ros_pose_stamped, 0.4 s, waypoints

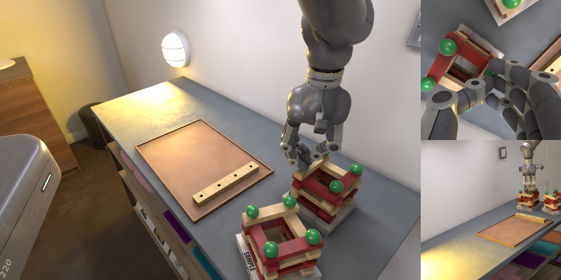R 638 171 165, 0 0 -100, -85 52 0, 0, tips 0 -7 175, 30 5 177, 0 11 180, -30 3 176. Base. Camera 366 -195 531, 12 79 -60, 98 -20 -6
pose: {position: {x: 0.6381, y: 0.1711, z: 0.1654}, orientation: {x: -0.490, y: 0.872, z: -0.001, w: 0.001}}
gripper: {position: 0.0000}
thumb: {thumb_x: 0.0000, thumb_y: -0.0072, thumb_z: 0.1748}
index: {index_x: 0.0303, index_y: 0.0052, index_z: 0.1765}
middle: {middle_x: 0.0000, middle_y: 0.0113, middle_z: 0.1796}
ring: {ring_x: -0.0303, ring_y: 0.0027, ring_z: 0.1762}
base: {forward: 0.0000, left: 0.0000, turn_left: 0.000}

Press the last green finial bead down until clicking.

pose: {position: {x: 0.6348, y: 0.1702, z: 0.1521}, orientation: {x: -0.490, y: 0.872, z: -0.001, w: -0.001}}
thumb: {thumb_x: 0.0000, thumb_y: -0.0042, thumb_z: 0.1738}
index: {index_x: 0.0303, index_y: 0.0062, index_z: 0.1775}
middle: {middle_x: 0.0000, middle_y: 0.0034, middle_z: 0.1766}
ring: {ring_x: -0.0303, ring_y: 0.0048, ring_z: 0.1772}
